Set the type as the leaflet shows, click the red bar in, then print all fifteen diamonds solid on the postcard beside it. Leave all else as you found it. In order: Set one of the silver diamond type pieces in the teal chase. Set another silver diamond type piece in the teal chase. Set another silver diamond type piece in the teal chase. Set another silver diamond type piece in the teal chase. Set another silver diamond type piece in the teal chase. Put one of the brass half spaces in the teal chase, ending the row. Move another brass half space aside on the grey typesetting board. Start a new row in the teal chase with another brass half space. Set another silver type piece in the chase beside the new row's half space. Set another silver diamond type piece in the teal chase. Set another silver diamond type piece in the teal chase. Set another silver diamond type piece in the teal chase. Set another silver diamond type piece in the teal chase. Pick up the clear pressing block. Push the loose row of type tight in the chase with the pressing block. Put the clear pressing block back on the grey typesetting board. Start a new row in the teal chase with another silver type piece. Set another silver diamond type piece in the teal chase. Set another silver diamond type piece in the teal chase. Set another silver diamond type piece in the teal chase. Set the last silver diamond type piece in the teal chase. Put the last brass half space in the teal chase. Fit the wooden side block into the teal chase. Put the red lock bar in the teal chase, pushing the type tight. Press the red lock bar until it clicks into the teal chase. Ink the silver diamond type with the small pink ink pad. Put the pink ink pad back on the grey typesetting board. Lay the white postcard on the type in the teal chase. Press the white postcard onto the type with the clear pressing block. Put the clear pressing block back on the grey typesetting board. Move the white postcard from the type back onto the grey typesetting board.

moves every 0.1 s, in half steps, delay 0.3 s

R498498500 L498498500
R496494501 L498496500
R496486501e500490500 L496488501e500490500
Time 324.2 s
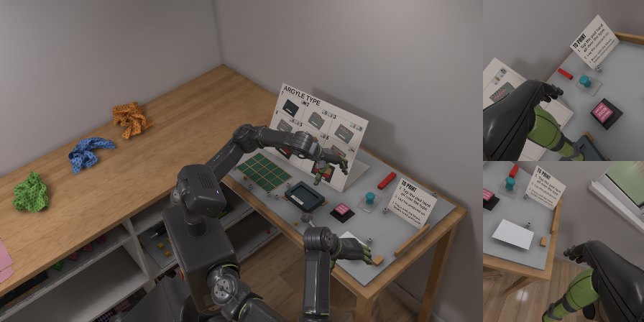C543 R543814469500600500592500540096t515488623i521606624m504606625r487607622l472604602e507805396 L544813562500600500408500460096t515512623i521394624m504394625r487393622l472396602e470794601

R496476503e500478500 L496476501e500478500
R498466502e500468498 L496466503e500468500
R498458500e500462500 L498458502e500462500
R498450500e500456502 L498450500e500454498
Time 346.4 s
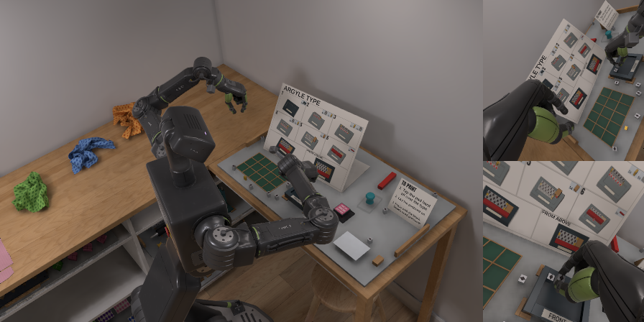C543 R518836581487598516577500563001t515536624i516559625m506545565r490542558l479541553e526785483 L464778626500600500401500486005t515468625i515438626m506457574r490460565l479461559e376770625

hold
R503512495500504498500
R509524494500506498500
R507530495500504500500
R504526497
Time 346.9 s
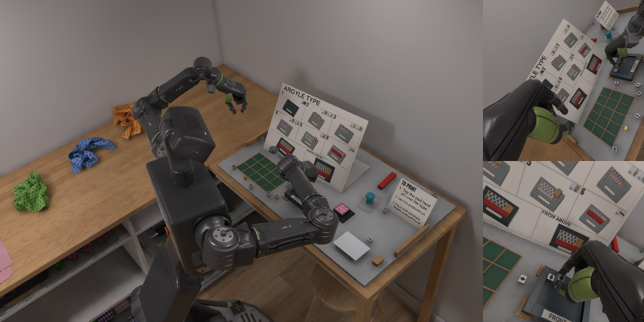C543 R518836581487598516577500563001t515536624i516559625m506545565r490542558l479541553e526785483 L464778626500600500401500486005t515468625i515438626m506457574r490460565l479461559e376770625

R500518500
R501510504
R499504504
R497500505
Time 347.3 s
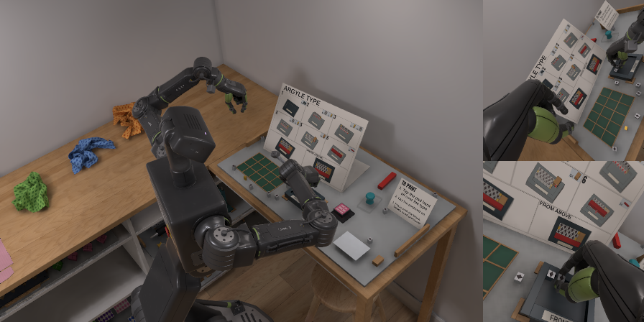C543 R520843581488598516579500561001t515536624i516559625m506545565r490542558l479541553e525789483 L464778626500600500401500486005t515468625i515438626m506457574r490460565l479461559e376770625

hold
R500500498t500505499i501494498
R500500498t500502500i500498500
Rt500499500i500501500
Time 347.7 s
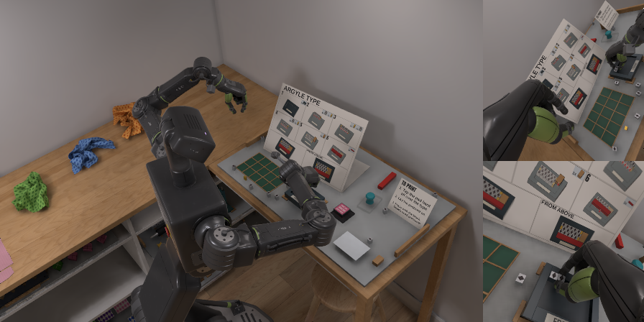C543 R520844582488598516579500561001t515536624i516559625m506545565r490542558l479541553e524789484 L463778626500600500401500486005t515468625i515438626m506457574r490460565l479461559e376770625

Rt500498499i499503500
Ri500503500
hold
hold
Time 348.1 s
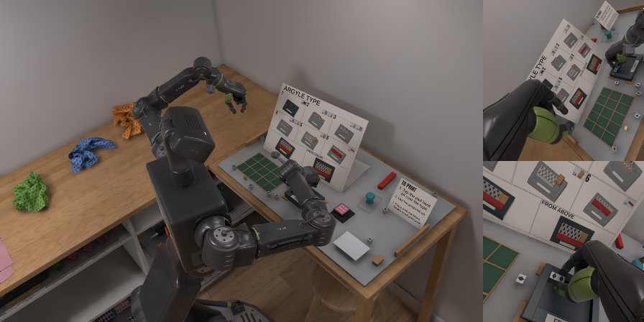C543 R520844582488598516579500561003t514534625i516559625m506545565r490542558l479541553e524789484 L463778626500600500401500486005t515468625i515438626m506457574r490460565l479461559e376770625

Ri499503500
Ri499504501
hold
Ri499504501
hold
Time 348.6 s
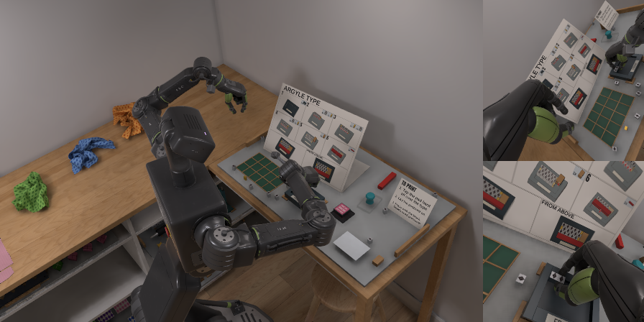C543 R520844582488598516579500561004t514533624i516560625m506545565r490542558l479541553e524789484 L463778626500600500401500486005t515468625i515438626m506457574r490460565l479461559e376770625

R499496496 L501498494t500504500i500496500
R501482492 L512504477502506500500
R503464483 L527510457504512499500
R507458452t500499501i500499500m500499503r500499502l500499502 L539524436504520501500m500500501
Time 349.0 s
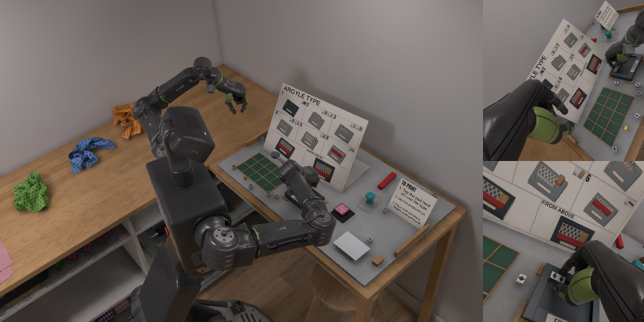C543 R519844582488598516579500561005t514533624i515562625m506545565r490542558l479541553e524789484 L464778625500600500401500486006t515469625i515437626m506457574r490460565l479461559e376770625

R512460419498500498500i500498500m500499504r500499504 L549540422506526501500
R516458397495500497500m500500503l501498503 L555556413506528499500
R515450392495500497500m500498504l501498503 L559564410506530499500
R515446392495500497500t501500500m500498504r500500502l501498503 L557570412506530499500
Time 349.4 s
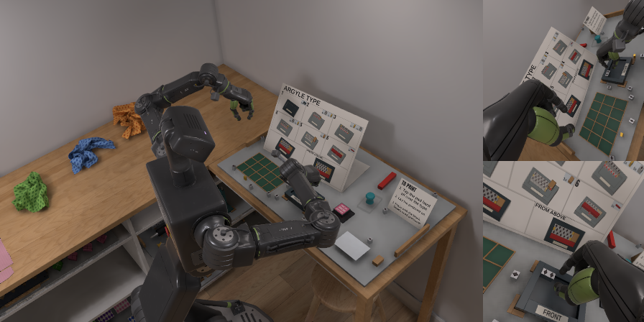C543 R521836573488598516579500561006t514532624i515563626m506544567r490541560l478540554e529785475 L472784614500600503400500500011t515472625i515434626m506457574r490460565l479461559e381767627

R515444392m500499504r500500502l500500502 L556574415506530497500
R515442392496498499500r500500502 L554576415506530497500
R514440390495498497500r500500502l500500501 L556576415506528497500e594474515
R515438392495500497500m500501502r500500502l500500502 L556576415505528495500e609478507
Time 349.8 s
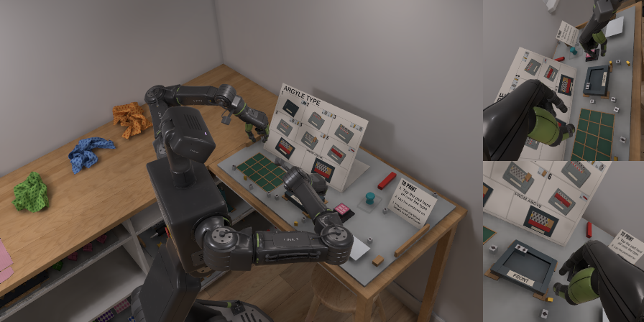C543 R525826550491599513579499561005t515532625i515562626m506542572r490540563l479538558e534777455 L485799596501600508402499522011t515472625i515434626m506457575r490460565l479461559e393761631

R517438391496500499500r500500502 L556576417505530495500
R517440391494500499500 L556576417505530495500
R514440390 L556576417505528495500
R514438390496498499500 L554572417505528495500
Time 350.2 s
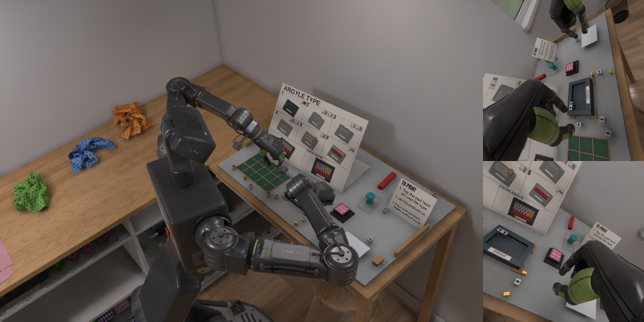C543 R528813527493599511579499561005t515532625i515562626m507543574r490540565l478539560e531769432 L497816578505599511410500543011t515472625i515434626m506457575r490460565l479461559e416757633

R514438390495498497500 L554568419505530495500
R512440390495500497500 L550558428505528495500e595526464
R512442390496500499500 L543546437503524493500e582522459
R513442392496498499500 L536532451503518493500
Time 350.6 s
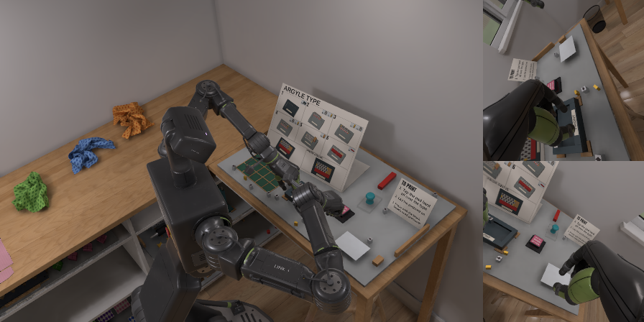C543 R531802506494600508579500561005t515532625i515562626m507543574r490540566l478539560e524764414 L508830562509599513419499559011t515472625i515434626m506457575r490460565l479461559e436761629

R514444390495498497500 L526520463501512496500
R512448390495500497500 L513508481
R512450390496500499500 L503500495
R513454392494500499500
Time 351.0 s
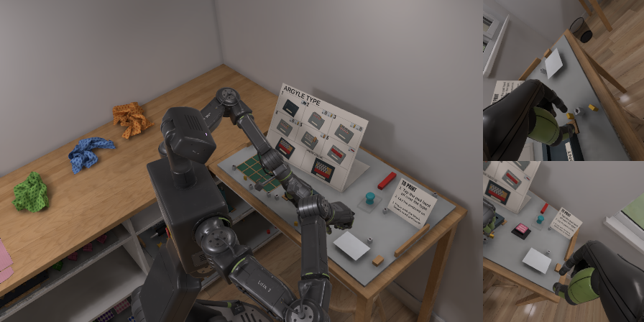C543 R535789480497600505579499562005t515532625i515562626m507543574r490540566l478539560e503762390 L517840548514598514431500572011t515472625i515434626m506457575r490460565l479461559e456766620

R512464396493500497500
R511474404
R510482419498500498500
R507490438498498498500e467512486
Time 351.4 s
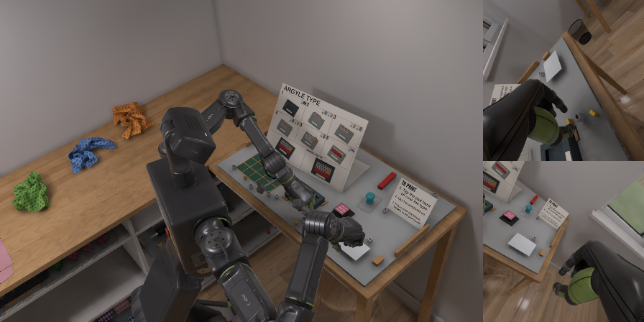C543 R538780456499600502579500561005t515532625i515562626m507543574r490540566l478539560e487764380 L518841548515598514431500572011t515472625i515434626m506457575r490460565l479461559e456767620

R504498455e478510490
R500500476e487506496
Re496500499
R498498500
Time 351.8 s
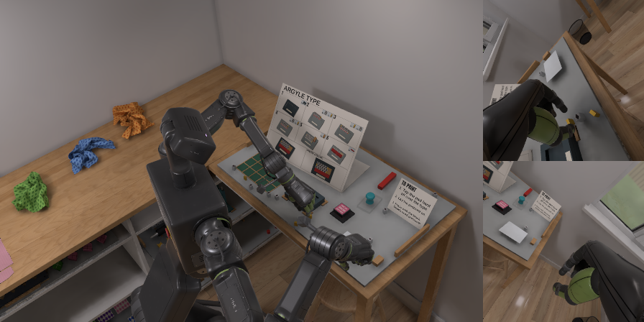C543 R541778442500600501578500562005t515532625i515562626m507543574r490540566l478539560e478766377 L518841548515598514431500572011t515472625i515434626m506457575r490460565l479461559e456767620

hold
hold
hold
R494496503
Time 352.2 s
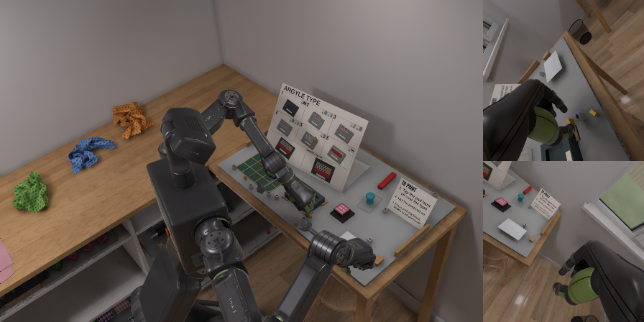C543 R541779441500600501578500562005t515532625i515562626m507543574r490540566l478539560e478766377 L518841548515598514431500572011t515472625i515434626m506457575r490460565l479461559e456767620

L496498503
hold
R496498503
R496498503
hold
L497504496
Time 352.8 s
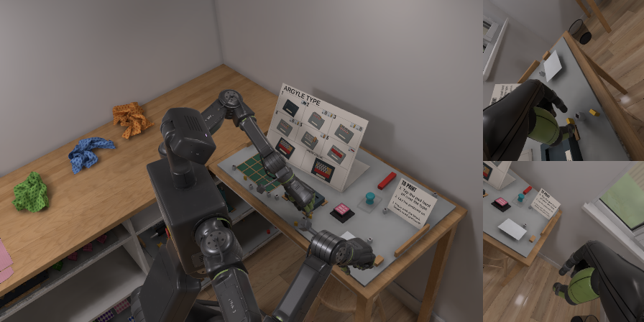C543 R541778441500600501578500562005t515532625i515562626m507543574r490540566l478539560e478766377 L518841548515598514431500572011t515472625i515434626m506457575r490460565l479461559e456767620

L496516489500496500500
L494524489500494500500
L495526495500494500500
L498522500
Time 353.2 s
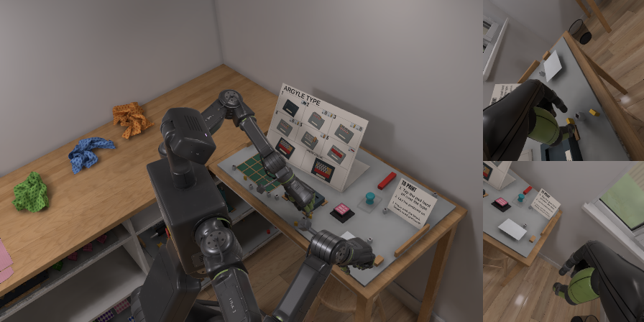C543 R540779441500600501578500562005t515532625i515562626m507543574r490540566l478539560e478766377 L518841547515598514431500572011t515472625i515434626m506457575r490460565l479461559e457768619

L498516500
L496512501
L496506501
L498502500
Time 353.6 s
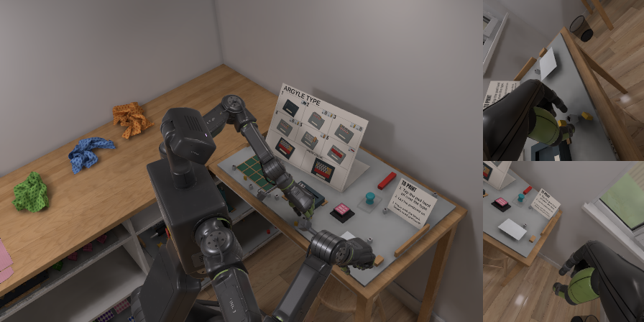C543 R541779441500600501578500562005t515532625i515562626m507543574r490540566l478539560e478766377 L518846546514598514428500570011t515472625i515434626m506457575r490460565l479461559e458772619

hold
hold
Lt500494500i500506500
hold
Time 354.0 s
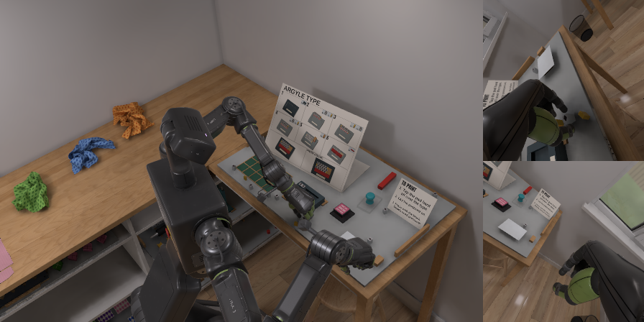C543 R541779441500600501578500562005t515532625i515562626m507543574r490540566l478539560e478766377 L518848546514598514428500570011t515472625i515434626m506457575r490460565l479461559e458774618

Lt500494500i500507500
Lt500494500i501507500
Lt500495500i501507500
Lt500498499i501504499
Lt500493498i501508497m500500498r500500499l500500499
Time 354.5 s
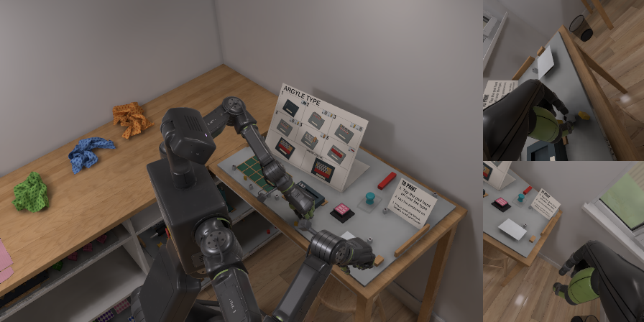C543 R541779441500600501578500562005t515532625i515562626m507543574r490540566l478539560e478766377 L518848546514598514428500570003t515467625i515440626m506457575r490460565l479461559e458774618

Lt501492497i501509496m500500497r500500497l501500497
Lt501489497i501510497m500500497
Lt501490497m500500497r500500497l501500497
Lm500500497r500500497l500500498
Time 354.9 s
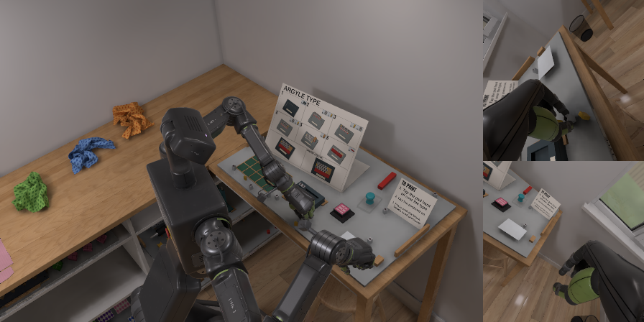C543 R541779441500600501578500562005t515532625i515562626m507543574r490540566l478539560e478766377 L518848546514598514428500570001t515466625i516443626m506457574r490459565l479461559e458774618

Lm500500497l500500498
Lm500500497r500499497l500499498
L496494503500498500500
L497476505500496500500m500500497r500499498l500499498
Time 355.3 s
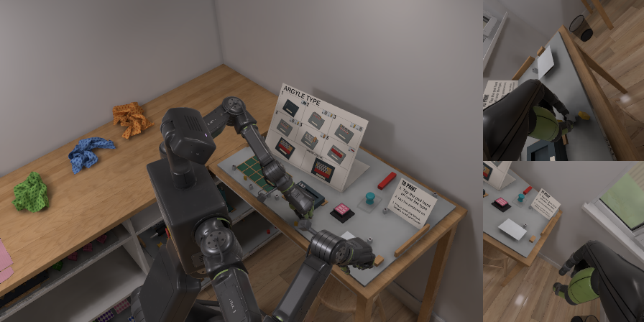C543 R541779441500600501578500562005t515532625i515562626m507543574r490540566l478539560e478766377 L518848546514598514428500570000t515465625i516443626m507457570r490460561l479461555e458774618

L499456506500492500500
L501450518500474500500
L503454530500454500500m500499498r500499499l500499499
L505458540500442500500
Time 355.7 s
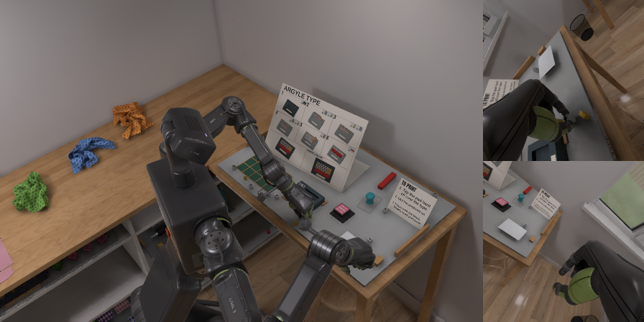C543 R541779441500600501578500562005t515532625i515562626m507543574r490540566l478539560e478766377 L517847546514598515427500569000t515465625i516443626m507456567r490459559l479460553e457773619

L506462546500438500500
L509468551502436500500
L510472553502436500500
L510478555502436500500
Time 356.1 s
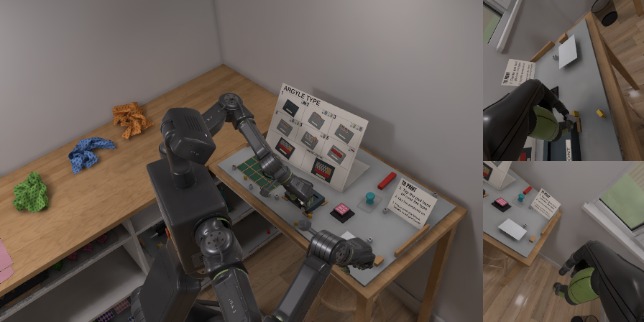C543 R540778441500600501578500562005t515532625i515562626m507543574r490540566l478539560e478766377 L519836553508598518408500539001t515465625i516443626m507455564r490458557l478459552e456770620

L508486557500436500500
L508498557500436500500
L508506555500438502500
L506512546502446502500
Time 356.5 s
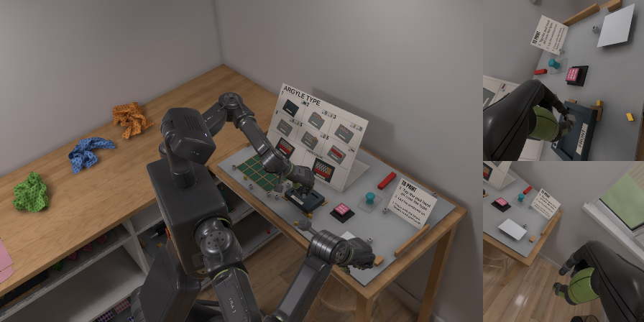C543 R541779441500600501578500562005t515532625i515562626m507543574r490540566l478539560e478766377 L521831565499598520400501492001t515465625i516443626m507455564r490458557l478459552e457770619

L504516536502454500500
L503520526502464500500
L501518518500474500500
L498512511500486500500
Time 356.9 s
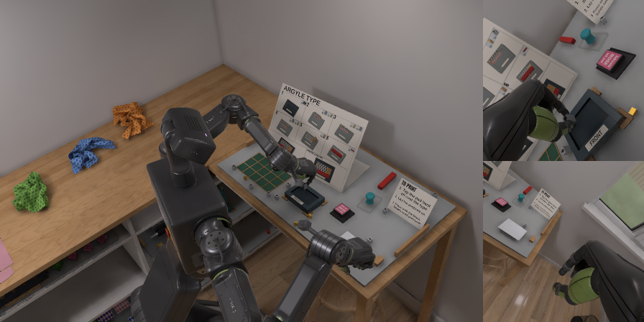C543 R541779441500600500578500562005t515532625i515562626m507543574r490540566l478539560e478766377 L522833575490598518413500451001t515465625i516443626m507455564r490458557l478459552e460772616

hold
hold
hold
L500508500500496500500
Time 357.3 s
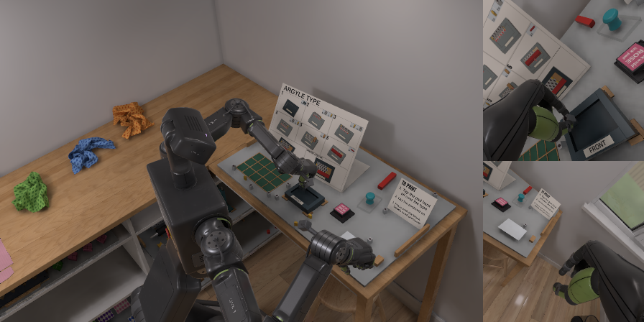C543 R541779441500600501578500562005t515532625i515562626m507543574r490540566l478539560e478766377 L523836579488598516422500437001t515465625i516443626m507455564r490458557l478459552e462774615

L502520500500492500500
L500528500500494500500
L500528502
L501520504
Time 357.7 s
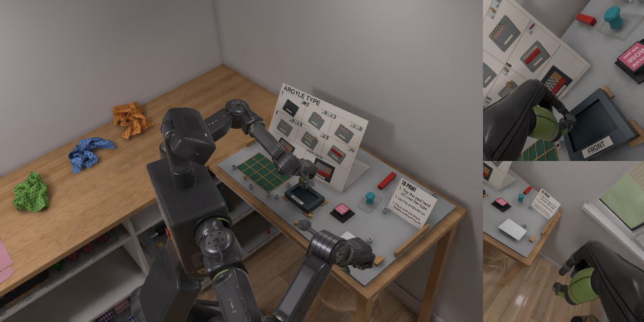C543 R540778441500600501578500562005t515532625i515562626m507543574r490540566l478539560e478766377 L523838578487598516424500435001t515465625i516443626m507455564r490458557l478459552e463775614

L501510506
L498504509
L496502509
hold
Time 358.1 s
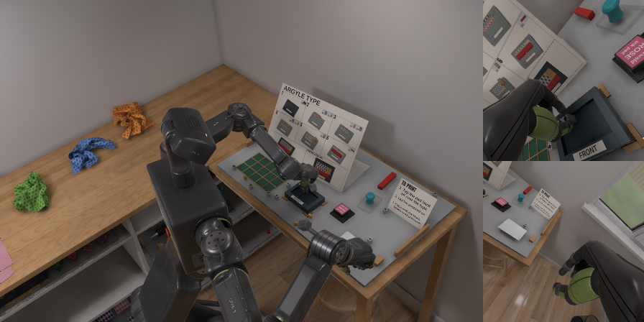C543 R541779441500600501578500562005t515532625i515562626m507543574r490540566l478539560e478766377 L524843579487598516425500434001t515465625i516443626m507455564r490458557l478459552e463778613

Lt501493498i501507498
Lt500498499i500502499
Lt500501500i500499500
Lt500503500i500497500
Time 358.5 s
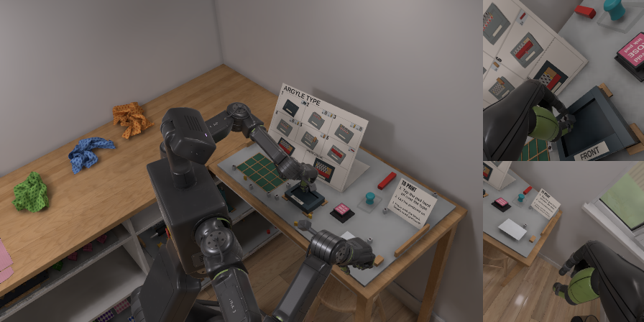C543 R540779441500600501578500562005t515532625i515562626m507543574r490540566l478539560e478766377 L523844580487598516424501434001t515465625i516443626m507455564r490458557l478459552e462778614

Lt500504500i499495500
hold
Lt500501500i499496500
hold
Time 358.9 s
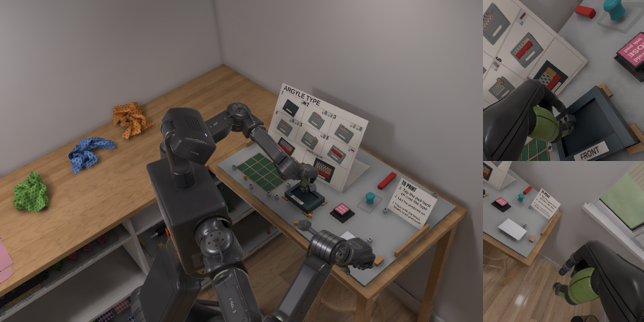C543 R541779441500600501578500562005t515532625i515562626m507543574r490540566l478539560e478766377 L523844580487598516424500434004t515468625i516441626m507455564r490458557l478459552e462778614

hold
Li500498500
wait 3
R504502520500510500500t500496500i500504500 L493478505
R513510540500522500500 L482456511500502498500
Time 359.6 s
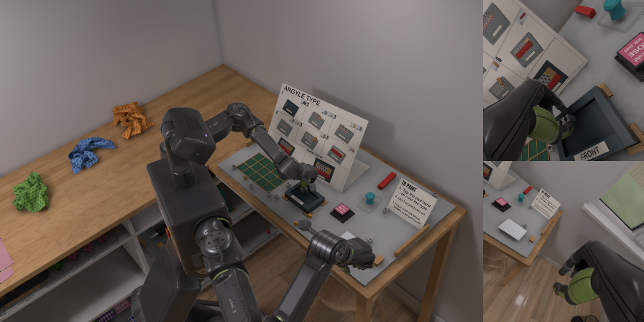C543 R541779441500600501578500562005t515532625i515562626m507543574r490540566l478539560e478766377 L523844580487598516425500434009t515470625i515436626m507455564r490458557l478459552e462778614

R521524559502532502500t500496500 L459442530497510496500t500499500i500501500m500500502r500501502l500501502
R523540571505542503500 L437434546495516497500i500502500m500500504r500503504l500500503
R527554580506550501500 L425422556493520497500m500501504r500502506l500501503
R530566586506554501500 L421412557493522495500m500503505
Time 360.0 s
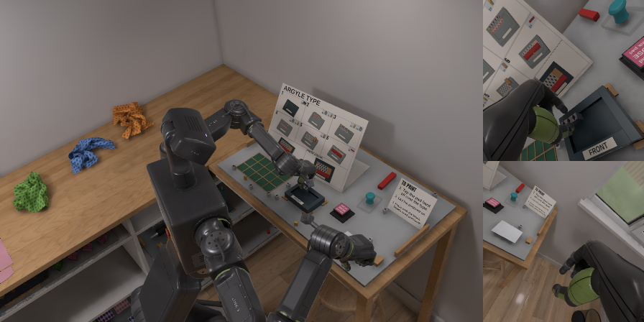C543 R544782448499600501586500550011t515529625i515565626m507543574r490540566l478539560e484765379 L520836583489598515422501437009t515469625i515436626m507456564r490458558l478459552e457774619

R530574586506554501500e590496559 L421408555493522495500i500501499m500502504r500499503l501502503
R530576584506552499500 L425406554493522497500m500501504r500500502l501502503
R529578582506552497500 L427404554493522497500r500500502l501501503
R529582582508552499500 L425406554491520498500
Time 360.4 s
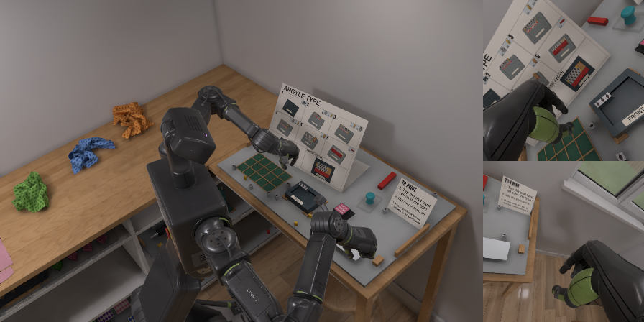C543 R549793464498600506598501520012t515528625i515566626m507543574r490540566l478539560e496764385 L506821593494599513415501448006t515469625i515437626m507458570r490460563l478460555e438767629

R529580582508552497500 L423406557492520499500m499499501
R527580580506552497500 L423408557494522499500i500501500l500499501
R527580580506552497500 L423412557493522497500m500499501
R527580580506552497500 L423418559493520497500m500499501l500500501
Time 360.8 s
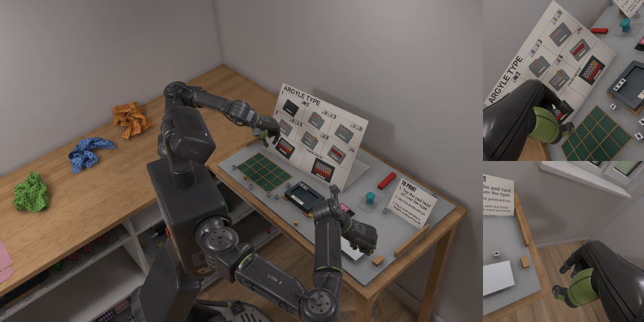C543 R557813484502599511597500478012t515528625i515566626m507543574r490540566l478539560e520768408 L488798607498600508407501463006t515469625i515438625m507458573r490460566l479461559e400762632

R525574579505552495500 L428434554494520499500m500499501
R524570577505550495500e524528622 L435450546494518501500
R522558567505544495500e516508609 L446470538494514501500e466518482
R521542557505538495500e507500596 L461486530496510501500e474518491
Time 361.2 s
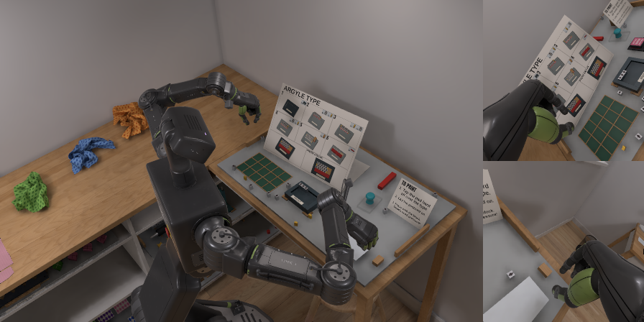C543 R563828499508599513585500447012t515528625i515566626m507543574r490540566l478539560e529776427 L474783617501600504403501476006t515469625i516439625m506457574r490460566l479461560e383764628

R514528544503530495500e500508579 L478496514
R512516532502520498500e496510558
R505508515502510500500e498508531
R501502504 L499498494
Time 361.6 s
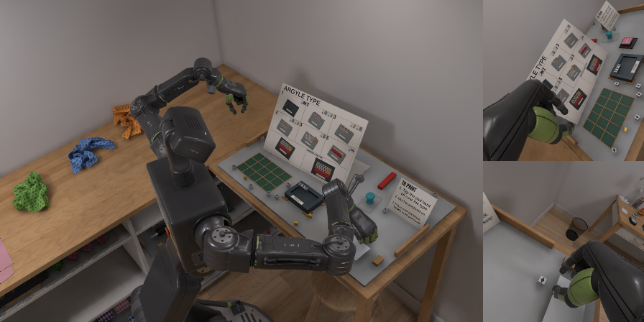C543 R569840515516598512562500422012t515528625i515566626m507543574r490540566l478539560e533780455 L463778626501600500401501486006t515469625i516439625m506456574r490460566l479461560e374768624

hold
hold
hold
hold
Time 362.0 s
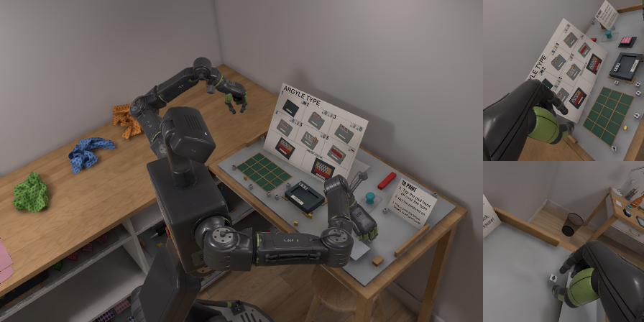C543 R570841517516598512558500419012t515528625i515566626m507543574r490540566l478539560e533781459 L463778625500600500401500486006t515469625i516439625m506456574r490460566l479461560e374768624

R501500496
R503500493 L501498496
hold
hold
hold
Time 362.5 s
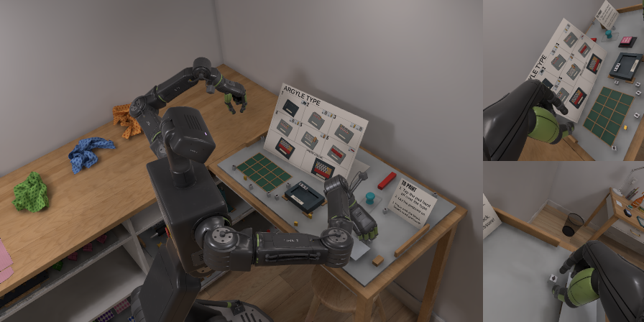C543 R570842517516598512559500419012t515528625i515566626m507543574r490540566l478539560e533781459 L463778625500600500401500486006t515469625i516439625m506456574r490460566l479461560e374768624

R506506499
R512514500
R510522498500498500500
R502522500
R500518498
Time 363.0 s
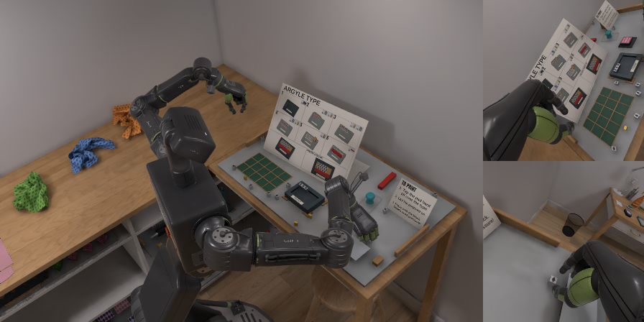C543 R571842517516598512558500419012t515528625i515566626m507543574r490540566l478539560e533781459 L463778625500600500401500486006t515469625i516439625m506456574r490460566l479461560e374768624

R498514498
R497508496
R499504496
hold
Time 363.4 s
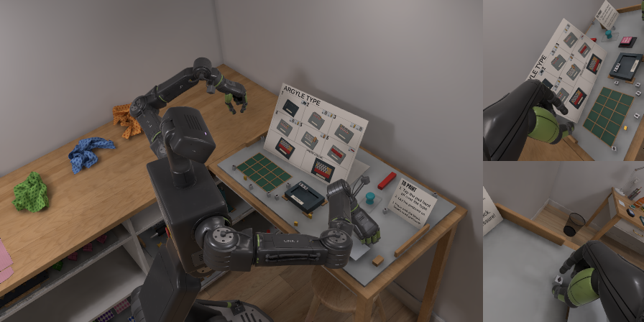C543 R572847517516598512559500419012t515528625i515566626m507543574r490540566l478539560e532784460 L463778625500600500401500486006t515469625i516439625m506456574r490460566l479461560e374768624

R500500498
Rt500507500i500494500
hold
Rt500506500i500493500
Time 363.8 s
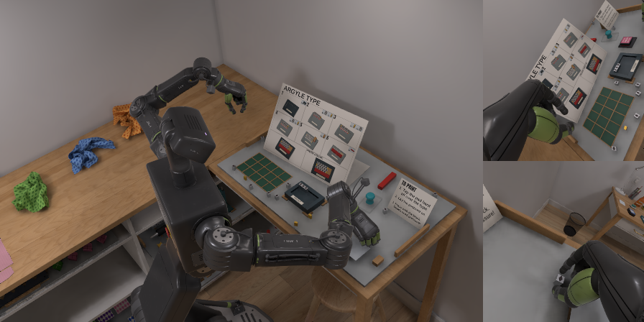C543 R572848517516598512559500419012t515528625i515566626m507543574r490540566l478539560e532784460 L463778625500600500401500486006t515469625i516439625m506456574r490460566l479461560e374768624

Rt500505500i501493500
Rt500505500i501493500
Rt500502499i501496499
Rt500506498i501492497m500500498r500500498l501501498
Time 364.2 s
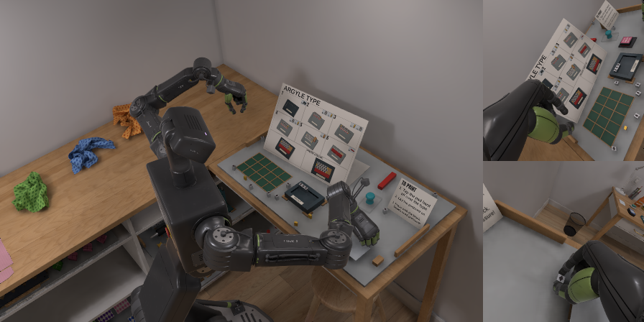C543 R572849517516598512559500419003t515534625i515560626m507543574r490540566l478539560e532784460 L463778625500600500401500486006t515469625i516439625m506456574r490460566l479461560e374768624

Rt501508497i501491496m500500497r500500497
Rt501511497i501491497m500500497l501500497
Rt501510497m500500497r500500497l501500497
Rm500500497r500500497
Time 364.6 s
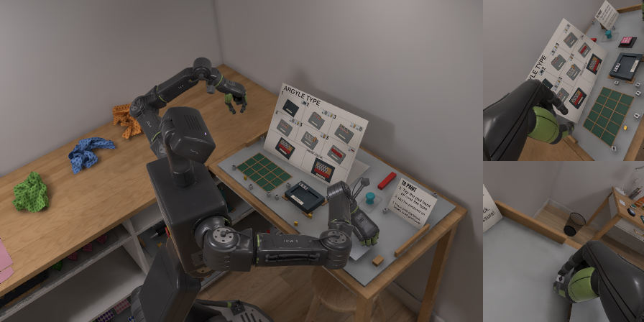C543 R572849517516598512559500419001t515534625i516557626m507543573r490540565l479539559e532784460 L463778625500600500401500486006t515469625i516439625m506456574r490460566l479461560e374768624

Rm500500497r500500497l500500498
Rm500500497r500500497l500500498
R498494498
R496476501500498500500m500500497r500501498l500501498
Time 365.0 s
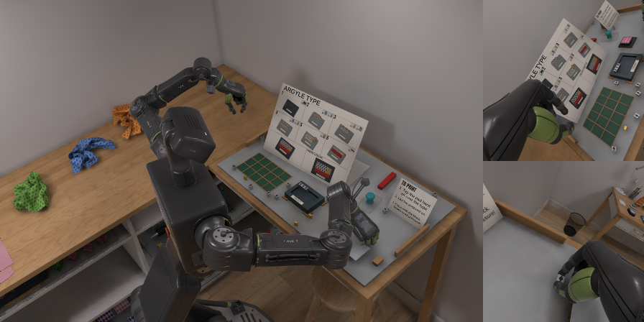C543 R572849517516598512559500419000t515535625i516558626m507544570r490540562l479539556e532784460 L463778625500600500401500486006t515469625i516439625m506456574r490460566l479461560e374768624

R491460508500492500500
R476460527500476500500
R460470546500458500500m500501499r500501499l500501499
R446476563500446500500
